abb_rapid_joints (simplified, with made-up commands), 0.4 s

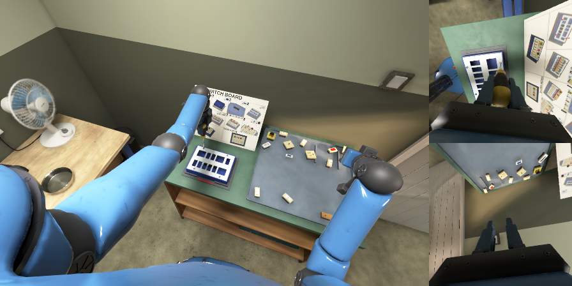R joints 18 5 133 0 -87 0, 541 -359 410, 75 -23 -62, 29 96 0, 26. L joints -1 51 37 0 -87 -114, 698 203 215, 0 1 -100, 90 -43 0, 30. Torso joints 827. Base. Camera 101 15 945, 58 13 -80, 21 -98 0
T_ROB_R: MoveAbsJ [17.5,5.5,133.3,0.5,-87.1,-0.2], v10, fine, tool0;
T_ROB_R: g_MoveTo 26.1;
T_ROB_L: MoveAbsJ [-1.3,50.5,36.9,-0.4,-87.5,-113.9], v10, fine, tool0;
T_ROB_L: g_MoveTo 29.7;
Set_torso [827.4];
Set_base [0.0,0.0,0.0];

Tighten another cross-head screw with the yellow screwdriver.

T_ROB_R: MoveAbsJ [17.5,5.6,133.2,0.4,-87.1,-0.2], v10, fine, tool0;
T_ROB_L: MoveAbsJ [-1.1,50.0,37.2,0.1,-87.5,-162.5], v10, fine, tool0;
T_ROB_L: g_MoveTo 0.3;
Set_base [0.1,0.0,0.0];
